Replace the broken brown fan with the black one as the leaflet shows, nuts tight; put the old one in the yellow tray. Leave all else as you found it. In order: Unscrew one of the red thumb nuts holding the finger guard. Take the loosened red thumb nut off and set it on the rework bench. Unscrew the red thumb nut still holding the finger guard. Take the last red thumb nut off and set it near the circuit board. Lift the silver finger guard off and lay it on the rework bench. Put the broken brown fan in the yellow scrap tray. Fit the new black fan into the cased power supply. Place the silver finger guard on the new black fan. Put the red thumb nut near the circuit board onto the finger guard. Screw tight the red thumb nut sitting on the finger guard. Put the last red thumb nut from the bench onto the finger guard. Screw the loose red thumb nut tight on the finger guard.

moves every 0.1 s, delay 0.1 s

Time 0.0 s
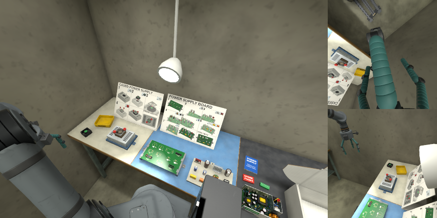C542 R373655334497600508461506408128e419562293

hold
B505500500
B517500500
B532500500
B546499500
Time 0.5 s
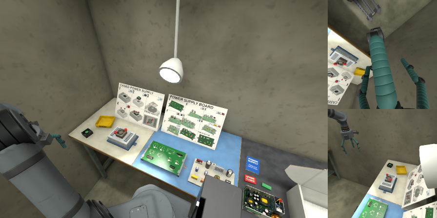C541 R373654334496600508461506408128e419562293

B554499500
B555500501
B550499501
B540499500
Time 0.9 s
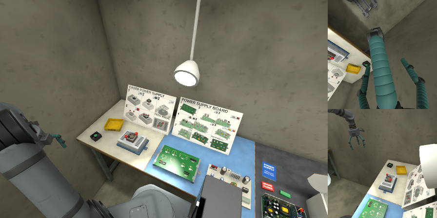C542 R374655334497600508461506408128e420562293

B526500500
hold
hold
hold
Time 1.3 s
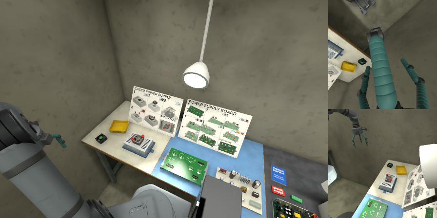C542 R374655334497600508461506408128e419562293

hold
hold
hold
hold
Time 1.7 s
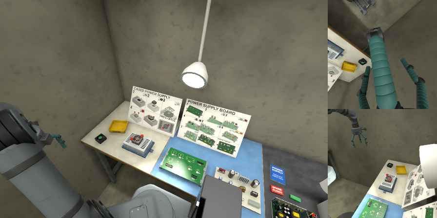C542 R374655334497600508461506408128e419562293

hold
hold
hold
R504502504500502500460
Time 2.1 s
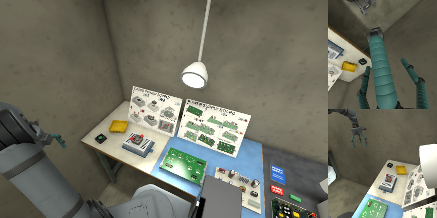C542 R373655334497600508461506408128e419562293

R509504508500504500460
R517508515499507500460
R524512522499509501460
R530515528499512501460
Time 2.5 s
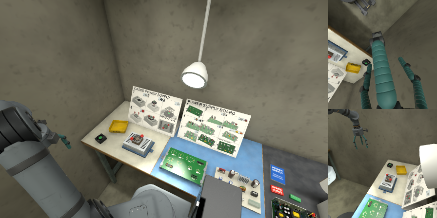C542 R380659340497600507453505412103e421562297

R534516531498514500460
R536517532498515500460
R536518532499515500460
R536518532499514500468
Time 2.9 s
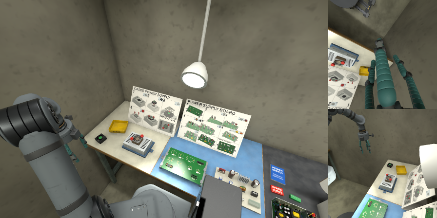C542 R395666354498600505435503424067e426564307

R535517532499514500500
R535518532499514500500
R536518533499515500500
R536517532499515500500
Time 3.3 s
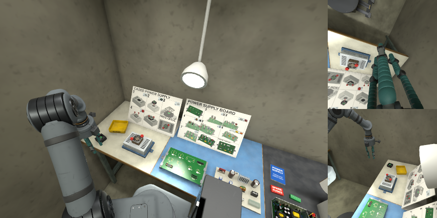C542 R409673366498600504422501438044e430566316

R535517532499515500500
R535518532499514500500
R536518533500514500500
R536517532500514500500
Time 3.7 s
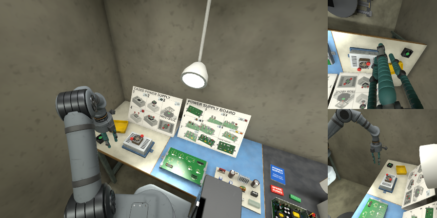C542 R426682382499600502409500459044e438574333

R535517532499515500500
R534517531499514499500
R532517529500513499500
R525515523500511500500
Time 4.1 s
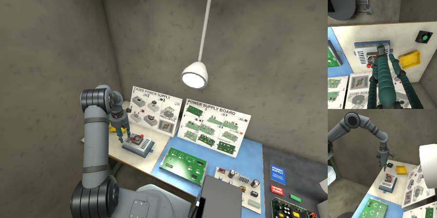C542 R441689395500600500402500479044e446582347

R518512517500508500500
R511508510
R505504504501502500500
hold
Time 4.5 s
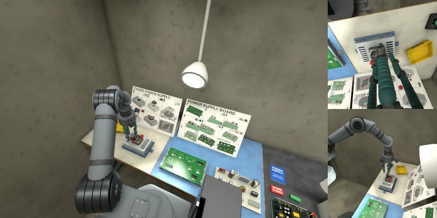C542 R446693400500600499401500487044e449585352

hold
R500500500
hold
hold
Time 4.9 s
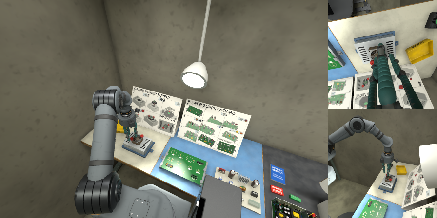C542 R447693400500600500401500488044e449585352

hold
R500505500
R500510500
R500512500
R500511501500500499469
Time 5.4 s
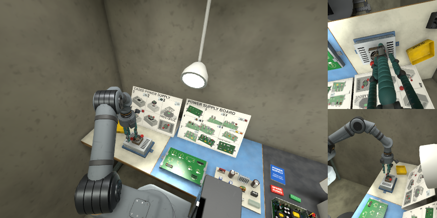C542 R447696400500600500401500488044e449587353

R500508500
R500504500
hold
R500501500500496500500
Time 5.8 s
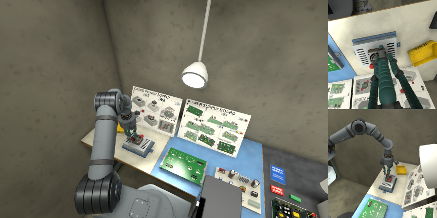C542 R447699400501600500401501488024e449589353

R500500501500476500500
R500500501500456500500
R500500501500446500500
R500500501500444500490
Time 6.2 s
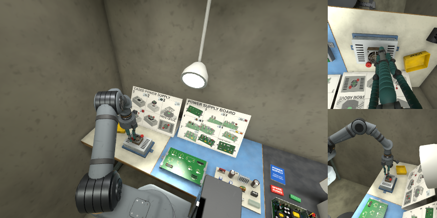C542 R446699400501600500415500447021e449588355

R500500501500444500500
R500500501500444500500
R500500501500444500500
R500500501499444500500
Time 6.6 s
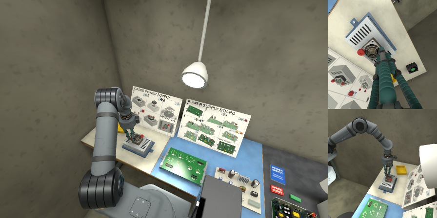C541 R446699400501600500484500401020e449586356

R500500501499444500500
R500500501500444500500e501497503
R500500501500444500500
R500500501500444500500
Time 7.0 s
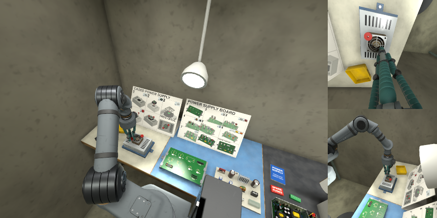C542 R446699400501600500562500422020e449584358

R500500501500444500500
R500500501499444500500
R500500501499444500500
R500500501500444500500
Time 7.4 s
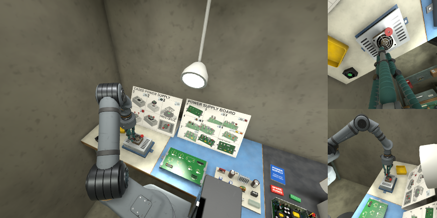C541 R447699400500600500600500494020e450582360

R500500501500444500500
R500500501500444500500
R500500501500444500500
R500500501500444500500
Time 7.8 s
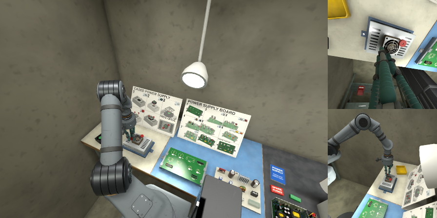C541 R447699400500600500578500563020e451581361

R500500501500445500500
R500500501500445500500
R500500501500444500500e501500502
R500500501500444499500
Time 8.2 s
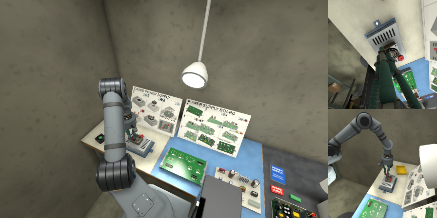C542 R447699400500600500496500600020e452579363

R500500501500444499500
R500500501500444500500
R500500501500444500500
R500500501500448500500
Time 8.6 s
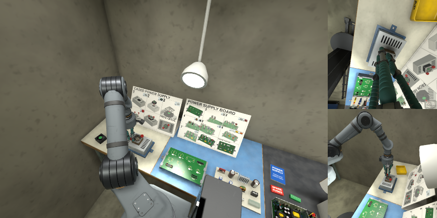C542 R447699400500600500423500564020e453578365

R500500501500467500500
hold
hold
hold
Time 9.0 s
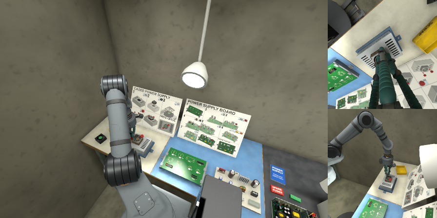C542 R447699400500600500404500529020e454578365

R500500500500502500510
R499500500500508500500
R499500500500526500500
R500500499500545500500
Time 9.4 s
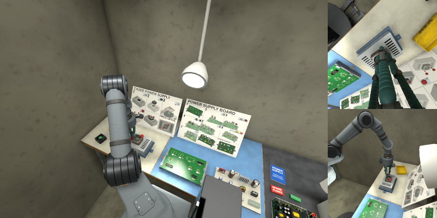C542 R446699400500600500411500545030e453578365

R500500499500554500500
R500500499500556500500
R500500500500556500500
R500500500500556500500
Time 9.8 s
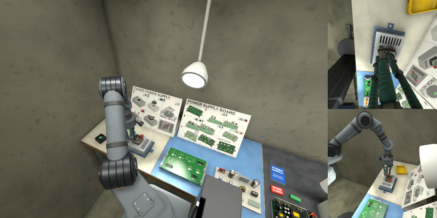C542 R446699400500600500472500596030e452579363

R500500499500556500500
R500500499500556500500
R500500500500556500500
R500500501500556500500
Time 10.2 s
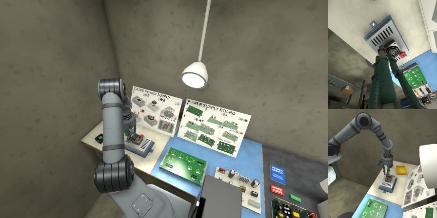C542 R446699400500600500553500585030e451580362

R500500500500556500500
R500500500500555500500
R500500500500555500500
R500500500500556500500
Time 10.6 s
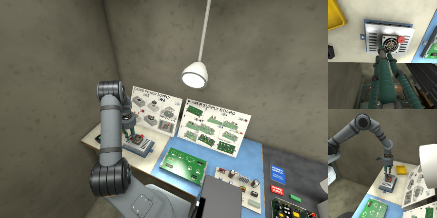C542 R446699400500600500598500518030e451582360

R500500500501556500500e497506493
R500500500501556500500
R500500499500556500500
R500501500500556500500
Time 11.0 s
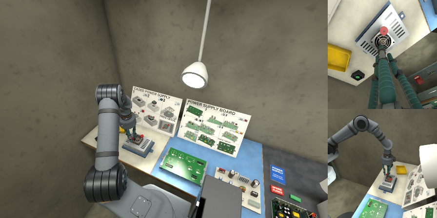C541 R447699400500600500579500438030e450584358

R500500501500556499500
R500500500500556499500
R500500500501555500500
R500500500501555500500
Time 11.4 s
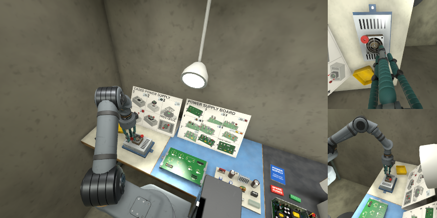C542 R447699400500600500507500400030e449586356

R500500500500556500500
R500500500500556500500
R500500500500556500500
R499500500500552500500
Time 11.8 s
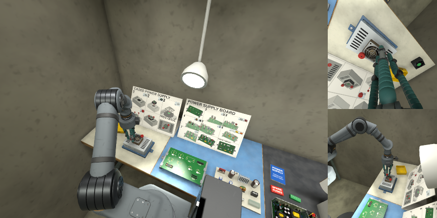C542 R446699400500600500430500428030e449587354

R500500500500533500500
hold
hold
hold
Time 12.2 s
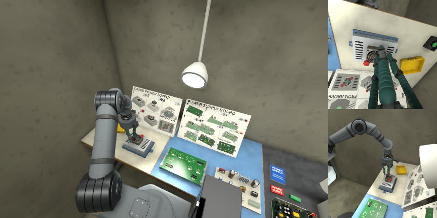C542 R446699400500600500413500451030e449588354

R500500500500498499483
R500500500500493499500
R500500500500474500500
R500500500500454501500
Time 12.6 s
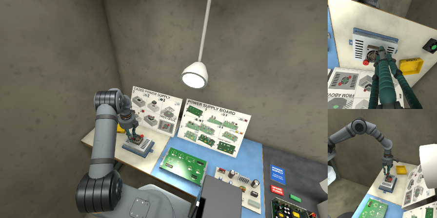C542 R447699400501600500422500437022e449588354

R500500500500445500500
R500500500500444500500
R500500500500444500500
R500500500499445500490
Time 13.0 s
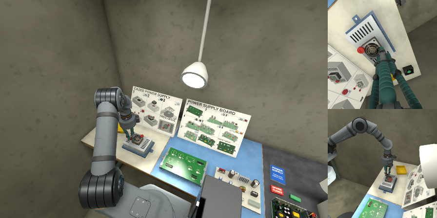C542 R447699400500600500484500401020e449586355

R500500500499444500500
R500500500500444500500
R500500500500444500500
R500500500500444500500
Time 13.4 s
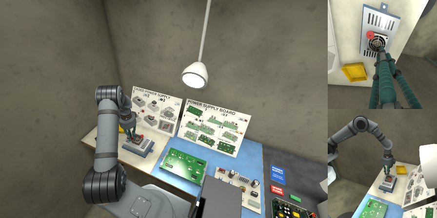C542 R447699400500600500570500429020e450584358

R500500500499444500500
R500500500499444500500
R500500500500444500500
R499500500500444500500e500499501
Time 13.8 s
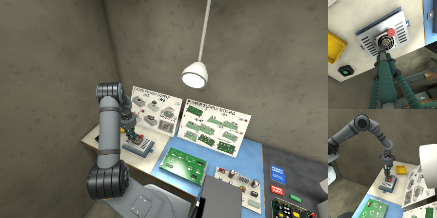C542 R447699400500600500600500505020e450582360

R499500500500444500500
R499500500500444500500
R500500500500444499500
R500500500500444499500
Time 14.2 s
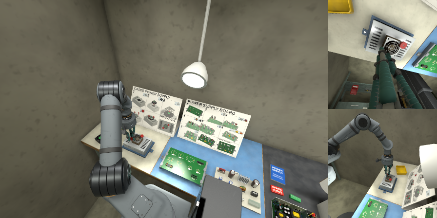C542 R446699400500600500571500570020e451581360

R500500500499444500500
R499500500499444500500
R499500500500444500500
R499500500500444500500
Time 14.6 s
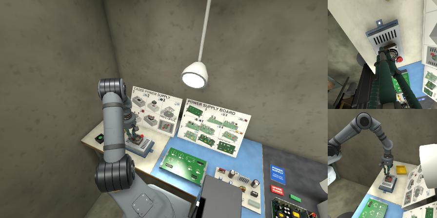C542 R446699400500600500485500599020e452579363

R499500500500445500500
R500500500500445500500
R499500500500444500500
R499500500500447499500
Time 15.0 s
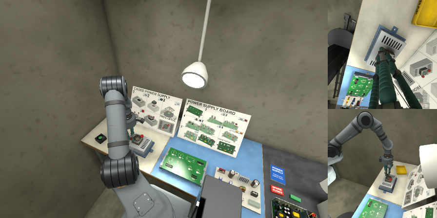C542 R446699400500600500417500555020e453578365

R499500500500467500500
R500500500500488500500
hold
hold
